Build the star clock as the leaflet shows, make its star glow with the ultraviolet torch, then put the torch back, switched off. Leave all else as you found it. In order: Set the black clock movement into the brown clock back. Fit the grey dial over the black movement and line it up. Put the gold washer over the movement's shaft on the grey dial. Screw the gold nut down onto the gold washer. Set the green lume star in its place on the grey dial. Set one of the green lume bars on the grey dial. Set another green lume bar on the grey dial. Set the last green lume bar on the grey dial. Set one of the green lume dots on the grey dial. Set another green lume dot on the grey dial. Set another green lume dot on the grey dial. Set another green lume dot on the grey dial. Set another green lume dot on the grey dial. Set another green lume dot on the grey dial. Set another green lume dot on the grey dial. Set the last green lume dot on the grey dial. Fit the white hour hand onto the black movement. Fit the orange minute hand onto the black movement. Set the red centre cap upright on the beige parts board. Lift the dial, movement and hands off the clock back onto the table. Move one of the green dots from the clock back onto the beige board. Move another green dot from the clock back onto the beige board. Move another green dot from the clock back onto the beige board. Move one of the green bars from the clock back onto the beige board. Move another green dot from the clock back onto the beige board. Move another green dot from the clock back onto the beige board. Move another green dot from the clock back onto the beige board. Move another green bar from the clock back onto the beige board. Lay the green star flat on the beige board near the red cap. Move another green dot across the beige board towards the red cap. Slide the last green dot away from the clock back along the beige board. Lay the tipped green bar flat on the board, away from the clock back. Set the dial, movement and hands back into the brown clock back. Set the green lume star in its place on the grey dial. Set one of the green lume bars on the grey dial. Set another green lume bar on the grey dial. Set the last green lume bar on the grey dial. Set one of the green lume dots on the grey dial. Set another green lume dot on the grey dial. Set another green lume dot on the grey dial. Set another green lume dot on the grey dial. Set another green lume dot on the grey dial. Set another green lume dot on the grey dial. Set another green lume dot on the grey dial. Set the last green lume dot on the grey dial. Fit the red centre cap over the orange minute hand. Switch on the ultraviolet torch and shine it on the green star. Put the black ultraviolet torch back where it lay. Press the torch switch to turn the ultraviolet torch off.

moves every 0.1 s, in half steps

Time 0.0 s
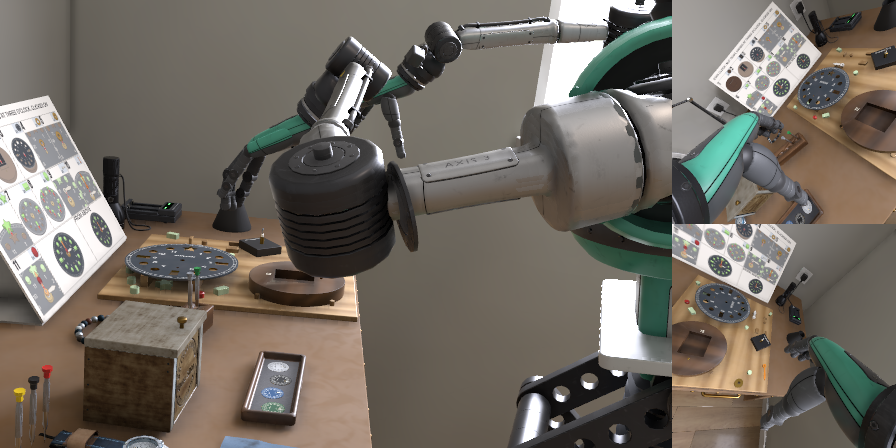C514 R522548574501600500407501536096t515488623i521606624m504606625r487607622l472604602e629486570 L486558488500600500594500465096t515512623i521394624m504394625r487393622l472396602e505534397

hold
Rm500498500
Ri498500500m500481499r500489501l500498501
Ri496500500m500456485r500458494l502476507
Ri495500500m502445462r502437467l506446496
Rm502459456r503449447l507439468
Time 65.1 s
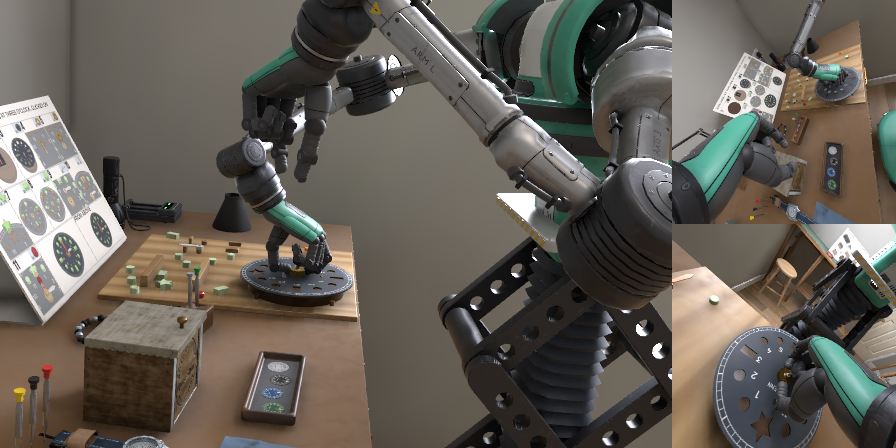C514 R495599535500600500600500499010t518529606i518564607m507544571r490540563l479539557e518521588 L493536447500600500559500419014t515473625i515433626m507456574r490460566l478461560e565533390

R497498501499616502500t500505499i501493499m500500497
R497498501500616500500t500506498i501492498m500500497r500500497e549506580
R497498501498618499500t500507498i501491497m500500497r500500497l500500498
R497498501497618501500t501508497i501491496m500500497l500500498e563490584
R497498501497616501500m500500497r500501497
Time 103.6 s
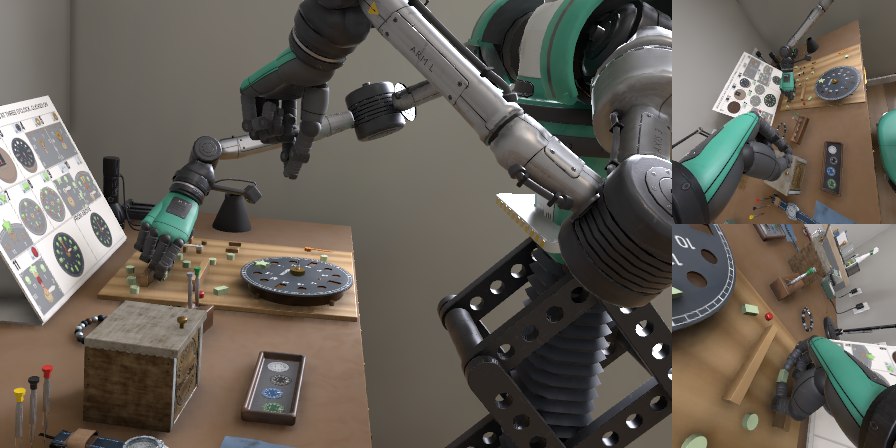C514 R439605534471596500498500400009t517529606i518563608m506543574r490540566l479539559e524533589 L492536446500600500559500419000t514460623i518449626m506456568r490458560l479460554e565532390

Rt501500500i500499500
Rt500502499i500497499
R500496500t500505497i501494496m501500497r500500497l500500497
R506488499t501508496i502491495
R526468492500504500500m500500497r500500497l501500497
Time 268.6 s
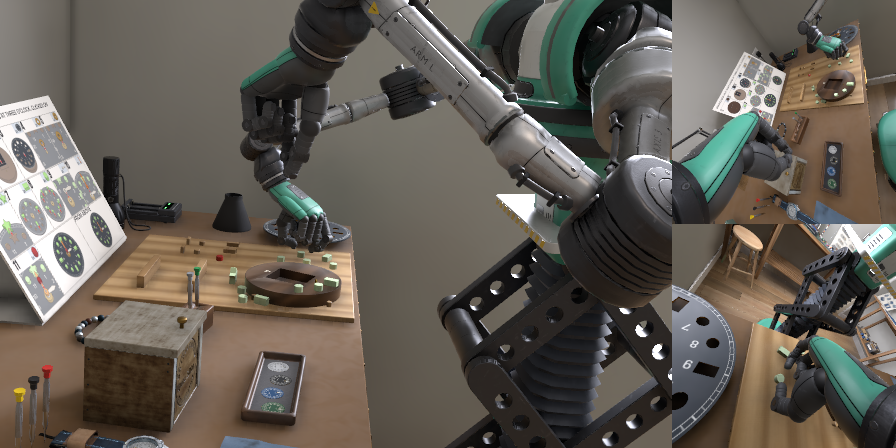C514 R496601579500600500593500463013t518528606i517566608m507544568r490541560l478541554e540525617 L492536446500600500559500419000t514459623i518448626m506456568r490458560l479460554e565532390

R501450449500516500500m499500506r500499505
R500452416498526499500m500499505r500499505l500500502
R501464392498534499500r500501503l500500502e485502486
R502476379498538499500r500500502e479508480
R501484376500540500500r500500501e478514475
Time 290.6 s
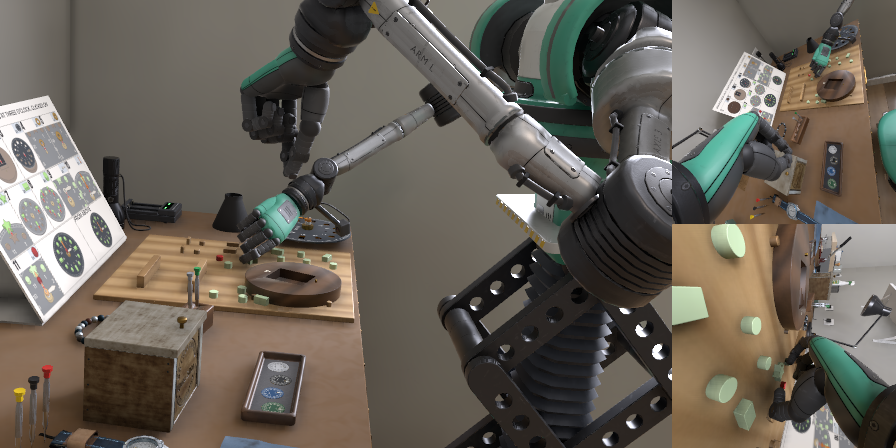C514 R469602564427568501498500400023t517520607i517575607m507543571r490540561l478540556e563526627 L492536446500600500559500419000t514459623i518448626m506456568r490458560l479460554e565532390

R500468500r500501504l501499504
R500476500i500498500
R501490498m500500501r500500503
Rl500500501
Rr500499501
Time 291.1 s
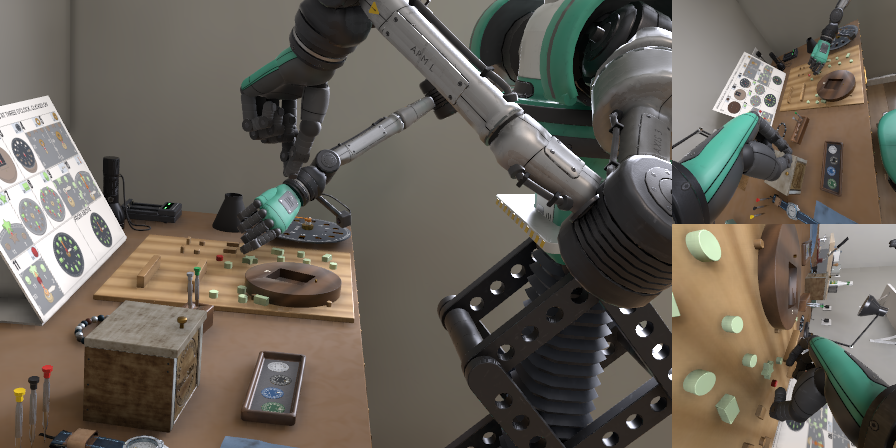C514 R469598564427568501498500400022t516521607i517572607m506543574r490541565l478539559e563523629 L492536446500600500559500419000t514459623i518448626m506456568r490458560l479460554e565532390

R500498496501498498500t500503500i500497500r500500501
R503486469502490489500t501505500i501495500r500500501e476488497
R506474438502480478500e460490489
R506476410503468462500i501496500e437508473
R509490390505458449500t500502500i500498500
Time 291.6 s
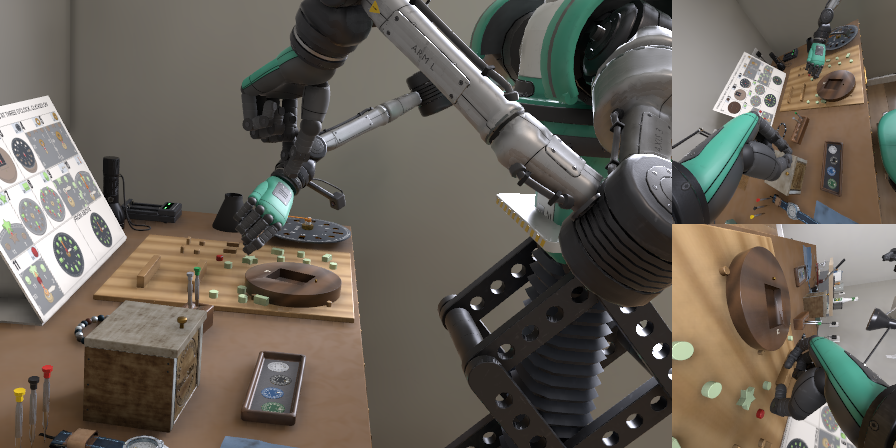C514 R471595550442581492515500401014t517526607i518567607m506543574r490540566l478539560e555522626 L492536446500600500559500419000t514459623i518448626m506456568r490458560l479460554e565532390

R507500382511452444500
R508504380519450443500t500499499i500498499
R510512381522450445500t500503498i500495498m500500498r500500498l501500498
R511520387526452450500t500499500i500499500m500500501r500499500l501500500e384512346
R509526414524462461500t500503500i500498500m500500499r500500499l500500499
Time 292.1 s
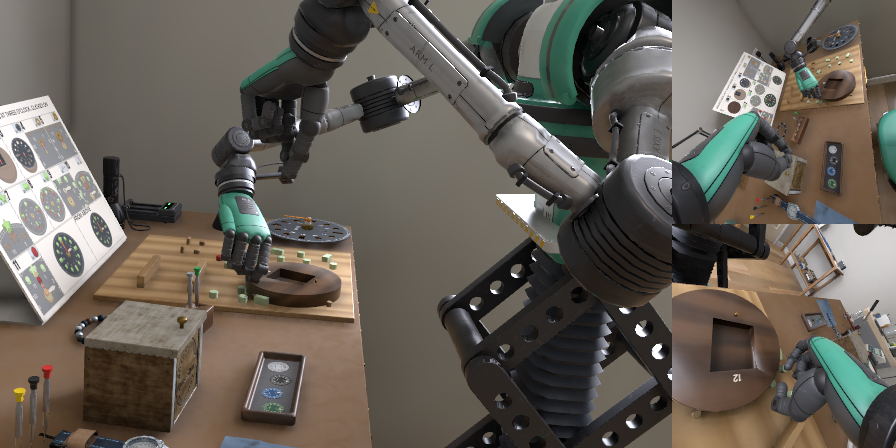C514 R475599520491599494555500417011t517528606i518564607m506543573r490540565l479539559e526530597 L492536446500600500559500419000t514459623i518448626m506456568r490458560l479460554e565532390

R506524445519472474500t500500501i499503501m500500502r500500501l500500501
R506518475511486486500
hold
hold
R499500502
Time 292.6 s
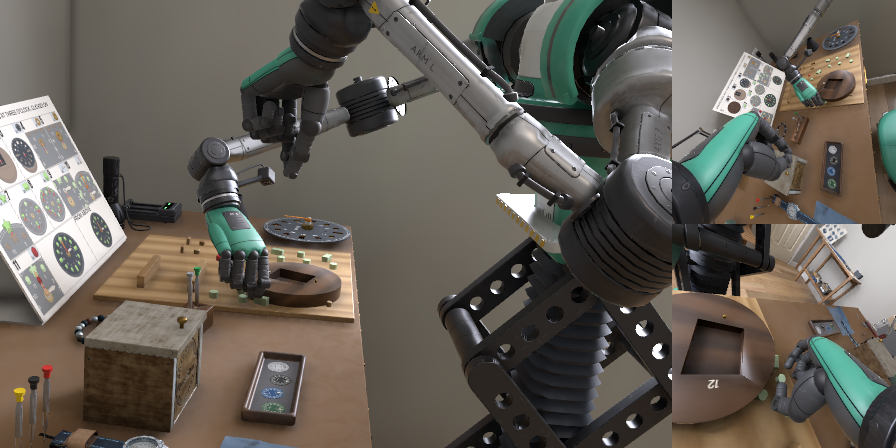C514 R476602516500600500563500422012t517528606i517566607m506543575r490540566l479539560e519530581 L492536446500600500559500419000t514459623i518448626m506456568r490458560l479460554e565532390

hold
hold
R501508498t500503500i500498500
R501516498t500505500i500495500
R500514500
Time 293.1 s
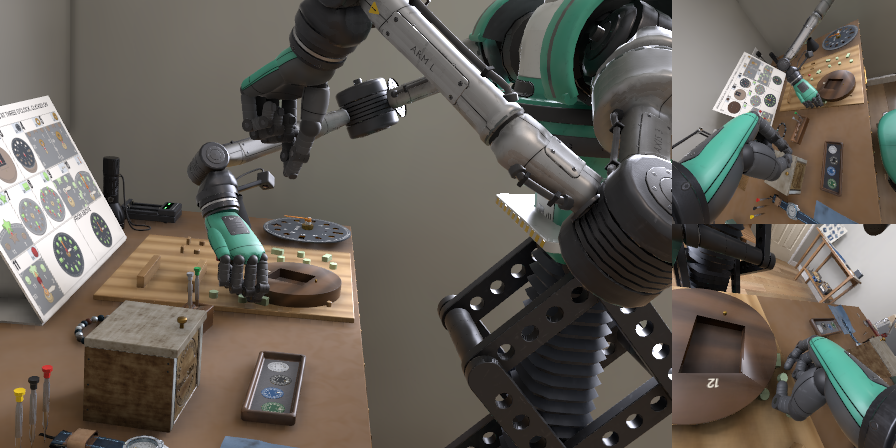C514 R476605515500600500562500422007t517532606i518564608m506543575r490540566l479539560e519531580 L492536446500600500559500419000t514459623i518448626m506456568r490458560l479460554e565532390

R498508499i500495500
Ri500495500
R500502500t500501500i500495500
Rt500502500i500497500
Rt501501498i501498498m500500499
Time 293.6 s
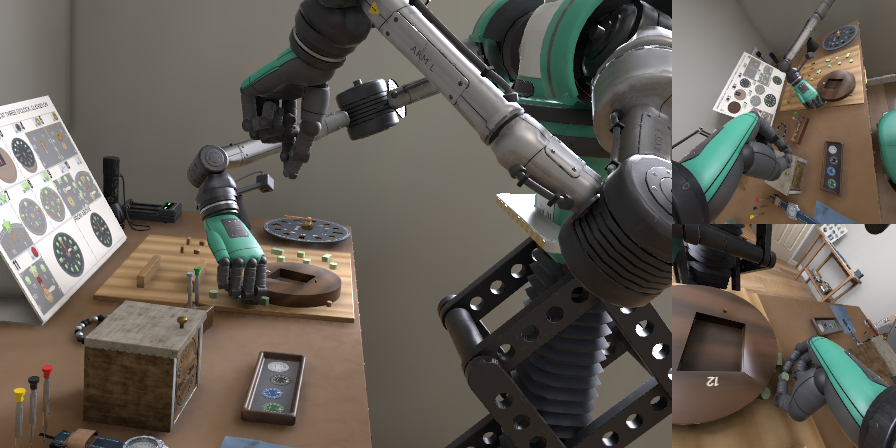C514 R475605515500600500562500422003t517533607i518559608m506543575r490540566l479539560e519532580 L492536446500600500559500419000t514459623i518448626m506456568r490458560l479460554e565532390

R500496500t501504497i501495497m500500497r500500497l500500497
R500490504t501507495i501492495l501500497
R492474521500504500500t501507497m500500497r500500497
R481464542500510500500t501508497i502491496m500500497r500500497l501501497
R469470565500516500500m500500497
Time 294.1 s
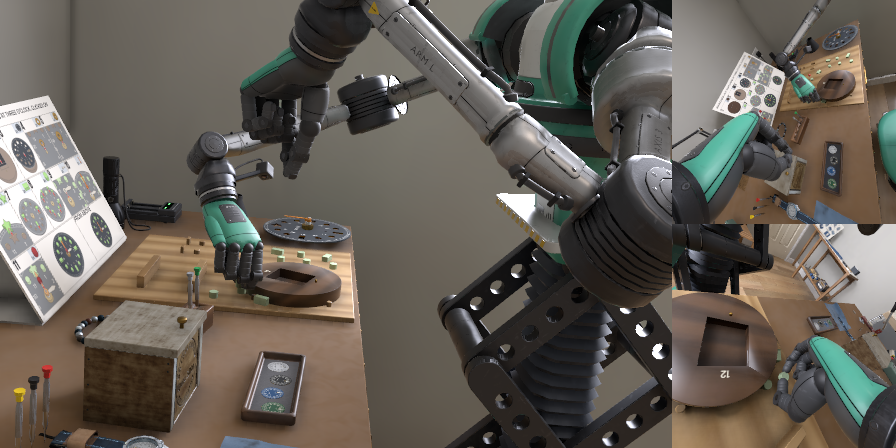C514 R473600521500600500559500419002t518534606i519558607m506543570r490540562l479540555e520530584 L492536446500600500559500419000t514459623i518448626m506456568r490458560l479460554e565532390

R462484585498522499500t500505498i501494498m500500497r500500497l500500498
R458502591498524499500t500503499i500496499m500500497r500500497l500500498e510490537
R460514588500524500500i500496498m500500497l500500498
R471524562500520500500m500500497r500501498l500501498
R484526537500514500500
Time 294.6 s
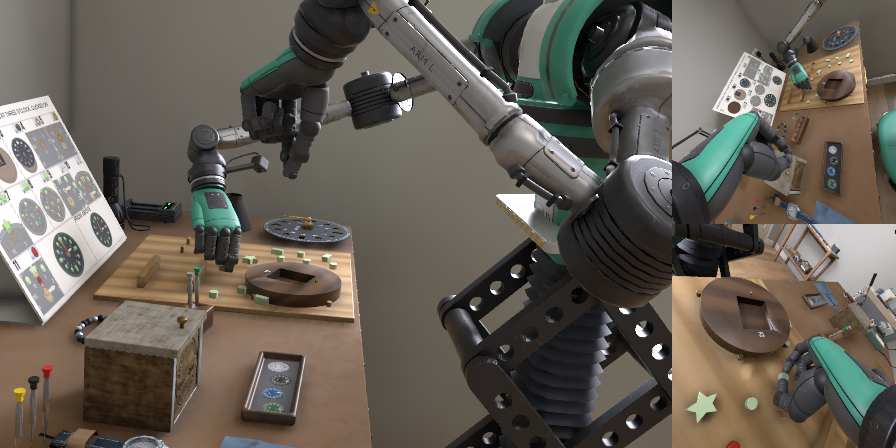C514 R463603541500600499542499409002t518534606i518558608m506543565r490541558l479540552e522529592 L492536446500600500559500419000t514459623i518448626m506456568r490458560l479460554e565532390

R493522515t500504498m500501498r500501499l500501499
R496512502502502501500i501495497r499501499l500501499
R499508497m500501498
R500506500r500501499
Rt500505498m500501499r500501499
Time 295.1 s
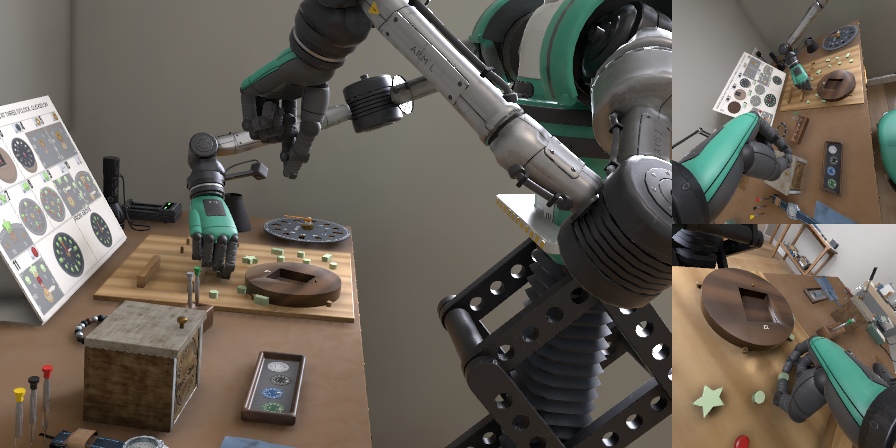C514 R463605542500600500540500408002t517534606i518558608m506545563r490542557l478542551e522530591 L492536446500600500559500419000t514459623i518448626m506456568r490458560l479460554e565532390

hold
Ri501494497r500501499
hold
Ri501495498
R502500501t500502499i500498499
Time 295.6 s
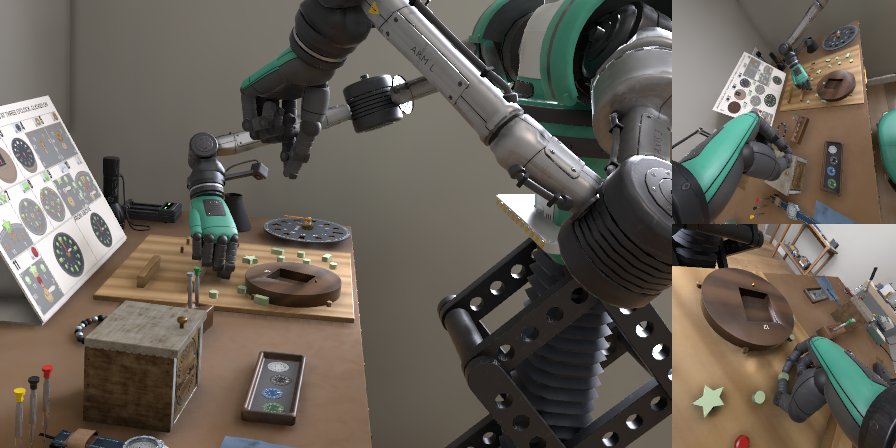C514 R463605542500600500540500408003t517534606i518558608m506545563r490543556l478542551e522530591 L492536446500600500559500419000t514459623i518448626m506456568r490458560l479460554e565532390

Rt500499500i500501500r500499500
Rt500498500
R500498500t500497501i500502500
R500496500t500497501i500503500
R500492500t500495500i499506500m500499502r500500502l500499501
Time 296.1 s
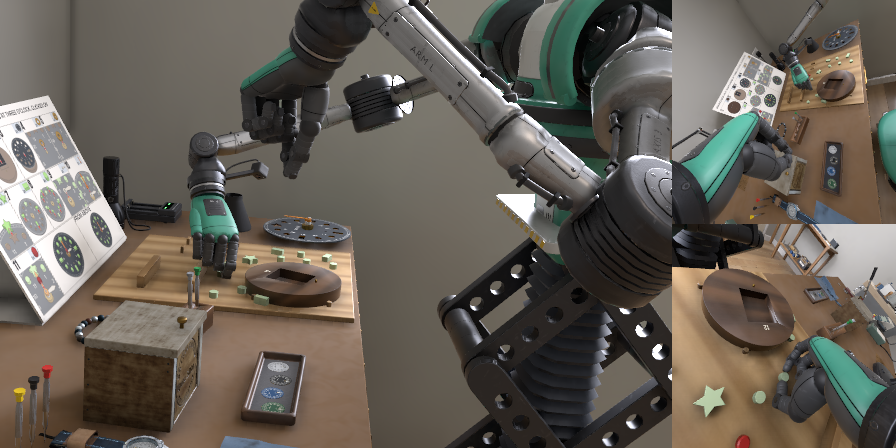C514 R463605542500600500540500408008t517530607i518561608m506545563r490542556l478542551e522530591 L492536446500600500559500419000t514459623i518448626m506456568r490458560l479460554e565532390

R500486500t500497500m500499505r500499504l500499504
R502480497m500500506l500499503
R511470479500500496500m500500506r500499506l501499506
R524466458504500490500m500500506
R537482436508500484500m500499505r500500504
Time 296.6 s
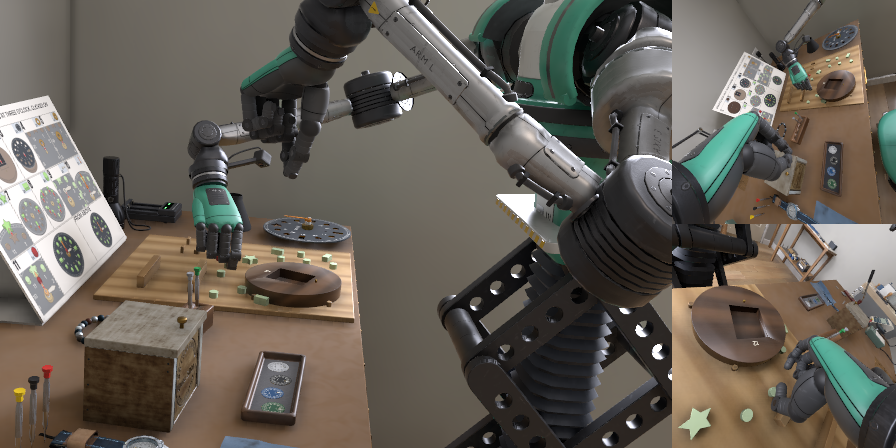C514 R466599537504600502540500408012t517528607i517566608m506544572r490540564l479540558e522528592 L492536446500600500559500419000t514459623i518448626m506456568r490458560l479460554e565532390

R545504427510500480500e484502464
R539520437507500481500r500500502l500499501
R522522460504500486500m500500501
R512516481
hold
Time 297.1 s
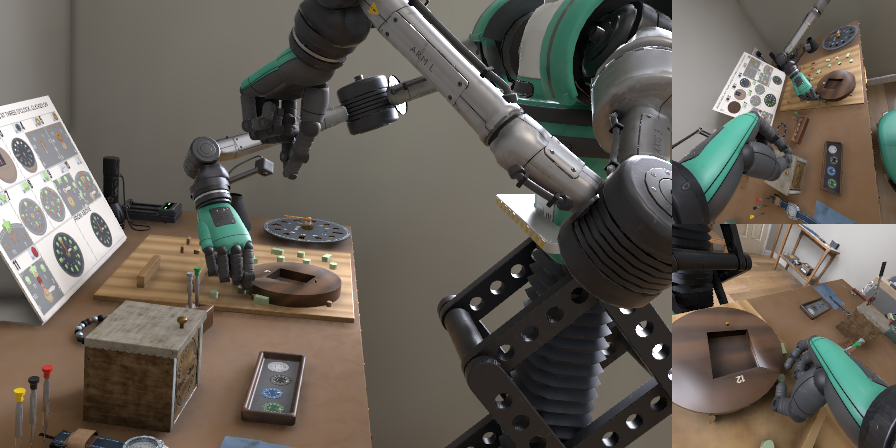C514 R474603525516598507540500408012t517528607i517566608m506543574r490540566l479539559e519530584 L492536446500600500559500419000t514459623i518448626m506456568r490458560l479460554e565532390

hold
hold
R500506500t500503500i500497500
R500514500t500505500i500495500
R500514500
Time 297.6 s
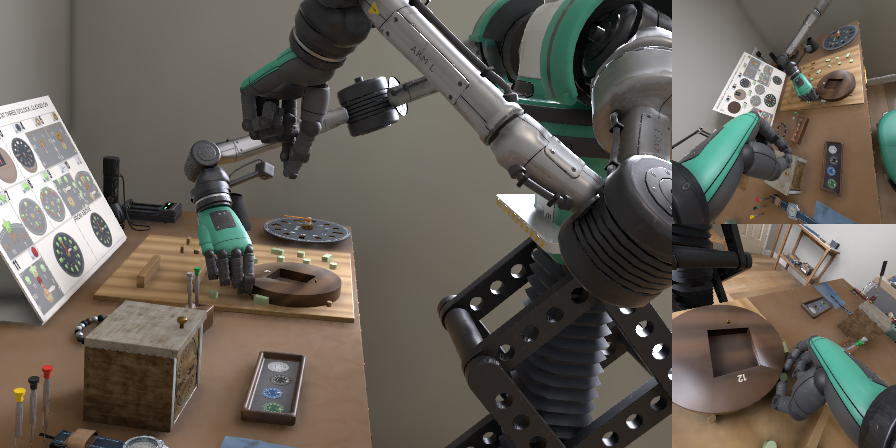C514 R474604526516598507540500408007t517531607i518563608m506543574r490540566l479539559e520531583 L492536446500600500559500419000t514459623i518448626m506456568r490458560l479460554e565532390

R500508500i501495500
Rt500502500i501495500
Ri501495500
Rt500499499i500499499
Rt501503497i501496497m500500498r500500499l500501499
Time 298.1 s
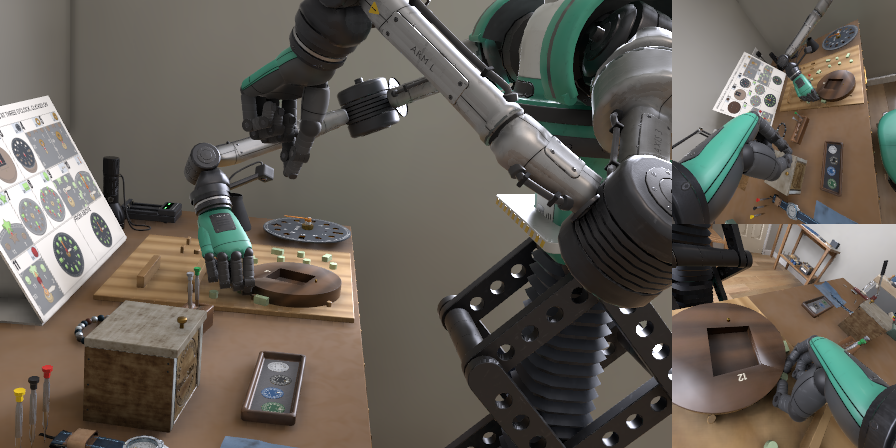C514 R474605525516598507540500408004t517532607i519559608m506544574r490540566l479539559e520531583 L492536446500600500559500419000t514459623i518448626m506456568r490458560l479460554e565532390

R500496500t501507496i501493496m500500497r500500497l501500497
R496490502500502500500t501508496i501493496m500500497
R473478514500514500500t501509497i501491496m500500497r500500497l501501497
R449472525500528500500m500500497r500500497l501500497
R446492526500536500500m500500497l500500498
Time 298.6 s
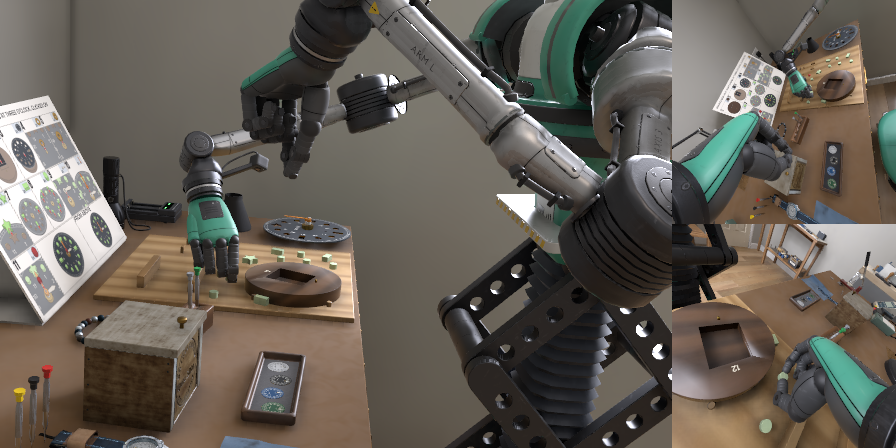C514 R467601529517599505528500404002t518534606i518558608m506544569r491540561l479539555e519529584 L492536446500600500559500419000t514459623i518448626m506456568r490458560l479460554e565532390

R460518520500534500500t501509496i502491495m500500497r500500497l500500498
R479522511500520500500
R493514503500508500500m500500497r499501497l500501498
hold
R500506500m500500497l500501498
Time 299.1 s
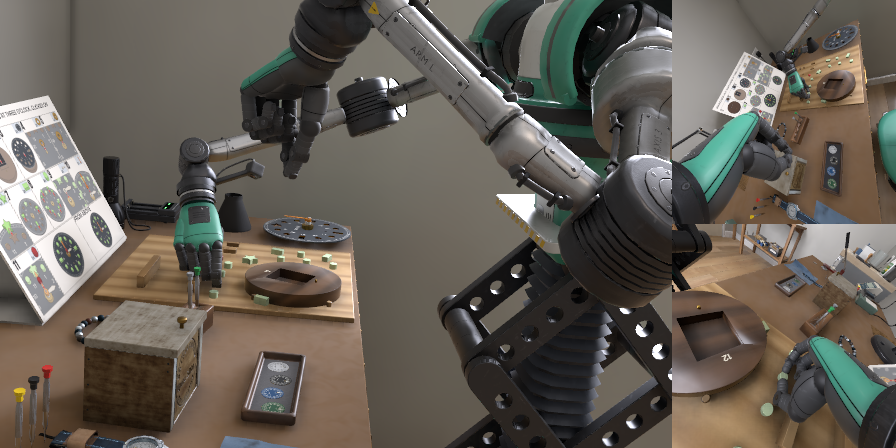C514 R463605530518598502515500401002t518534606i519558608m506544565r490541558l479540552e519531582 L492536446500600500559500419000t514459623i518448626m506456568r490458560l479460554e565532390

hold
Rm500501498r500501499l500501499
hold
hold
R502500501t500504498i500495497 Lt501500500i501500500r500501501l500500501
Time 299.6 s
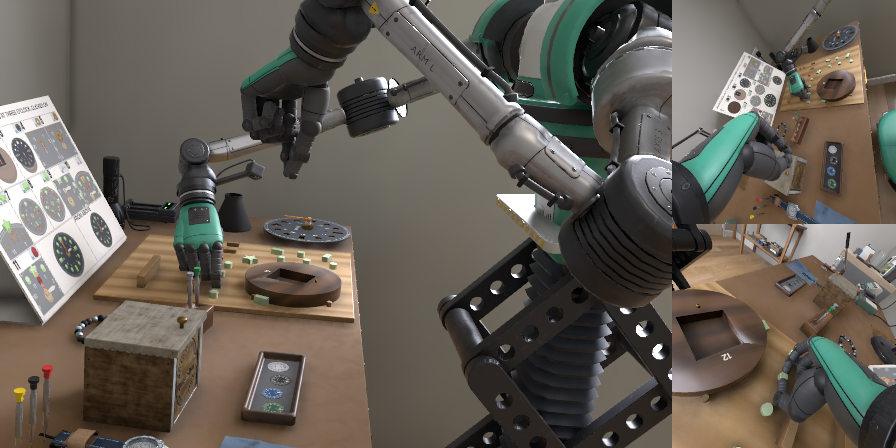C514 R463605530517598502515500401002t518534606i519558608m506545563r490542557l478541551e519531582 L492536446500600500559500419000t514459623i518448626m506456568r490458560l479460554e565532390

Rt500499500i500499500m500499501r500499500 Lt500508501i500492502m500500503r500500502l500500502
Ri500501500 Lt500517501i499480502m500500505r500500502l500500503
R500498500t500498500i500502500 Lt500518501i497481500m500500505r500500502l500500503
R500496500t500498500i500503499 Lr500500502
R500492500t500497500i500503500 L500500504t500505500i498495498r500500502
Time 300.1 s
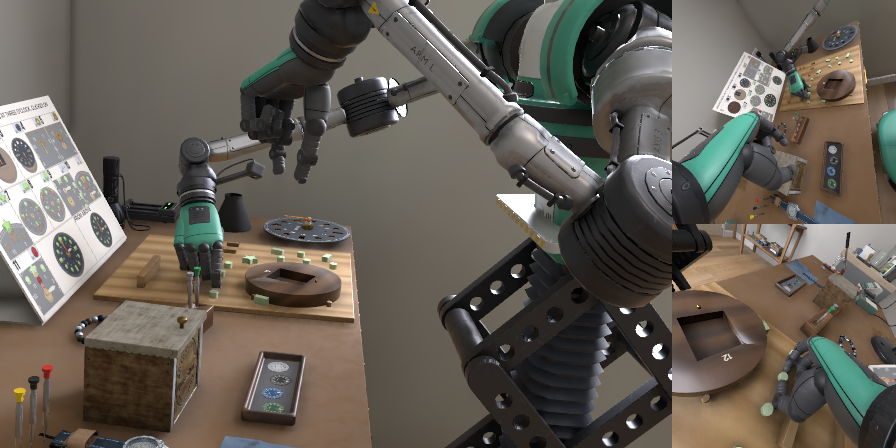C514 R463605530517598503515500401006t518531606i518560608m506544564r490541557l478541551e519531582 L492536446500600500559500419020t514478624i516429626m506456574r490459564l478460558e565532390

R500486500t500494501i500506500m500500504r500500502l500500502 L496502533501496498500r500500502l500501501
R501476503t500497500i499505500m500500506r500501505l500499503 L491508565502492497500
R507456519499502502500m500499507r500499506l501497504e507478546 L485528589504486493500t501499500r500501501
R514436542501504503500m500500506r500499503l501498505 L485552601508482491500r500501501l501500501
R527432571500506504500m500500504r500500502l500500503 L485566604510480492500
